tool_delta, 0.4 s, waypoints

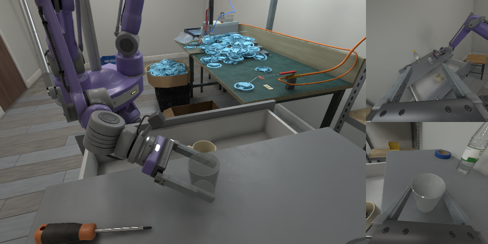R 42 339 287, 89 43 -16, -18 0 -98, 80. L 180 -6 905, -26 18 -95, -93 21 29, 80. Camera 1226, -2 56 83, 100 4 0

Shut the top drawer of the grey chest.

R498490437500499499500 L500500500
